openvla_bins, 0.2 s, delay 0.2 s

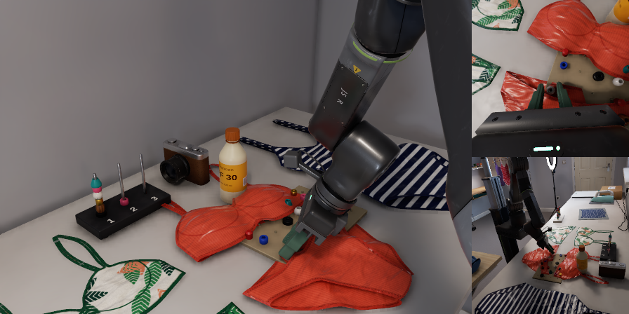R 93 156 781, -47 72 52, 29 -43 85, 25. Base. Camera 526, -1 -90 -45

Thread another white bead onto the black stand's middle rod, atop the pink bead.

128 130 129 128 128 128 58 128 128 128
